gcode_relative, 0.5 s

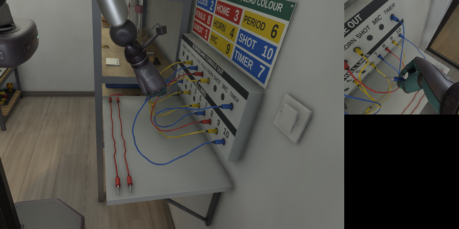R 548 -68 246, 36 60 -71, 40 -79 -46, 2, tips 13 35 124, 16 58 125, 7 45 62, -11 43 55, -22 42 50. Base. Camera 350 -807 607, 28 81 -51, 96 -25 13

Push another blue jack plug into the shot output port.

G91 G1 X76.3 Y-23.8 Z18.9 A6.5 B3.1 C-16.0 S0.0
M100 (thumb) -2.2 0.4 -0.6
M100 (middle) 0.0 0.0 1.1
